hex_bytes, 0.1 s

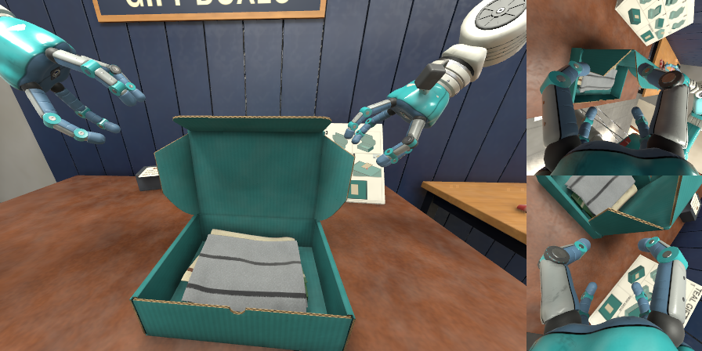R 204 78 335, -57 81 14, 2 -15 99, 86, tips 0 -50 123, 50 0 123, 0 50 123, -49 0 123. L -227 14 291, 64 70 32, 22 -56 80, 85, tips 0 49 123, 50 0 123, 0 -49 123, -50 0 123. Base. Head 0 22. Camera 333, 0 37 93, 100 0 0

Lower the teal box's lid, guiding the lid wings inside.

7F780A8187FF80C81450B80080080080080080080080080080080080085C82182A8537EC77A525800800800800800800800800800800800800800800800800800
